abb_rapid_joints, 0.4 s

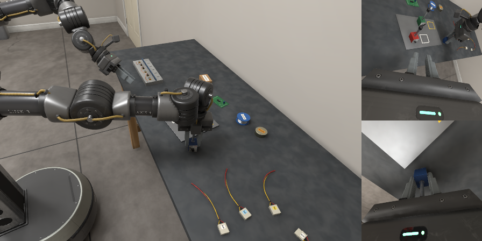R joints 78 23 5 14 -53 -96 146, 692 -474 30, -4 -6 -100, 90 -44 -1, 30. L joints 100 -1 -95 94 -50 -31 -20, 585 -168 144, 58 -53 -62, -43 -84 33, 20. Torso joints 656. Camera 389 -892 605, 38 63 -68, 87 -48 4
T_ROB_R: MoveAbsJ [78.4,22.6,5.5,14.0,-53.3,-96.5,146.3], vmax, fine, tool0;
T_ROB_R: g_MoveTo 29.7;
T_ROB_L: MoveAbsJ [100.1,-1.3,-95.0,93.5,-50.0,-30.6,-20.1], vmax, fine, tool0;
T_ROB_L: g_MoveTo 19.6;
Set_torso [655.6];

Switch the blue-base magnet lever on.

T_ROB_R: MoveAbsJ [80.6,21.7,6.9,13.1,-56.1,-99.2,152.2], vmax, fine, tool0;
T_ROB_R: g_MoveTo 20.0;
T_ROB_L: MoveAbsJ [97.9,-0.6,-94.3,94.2,-48.3,-33.6,-16.9], vmax, fine, tool0;
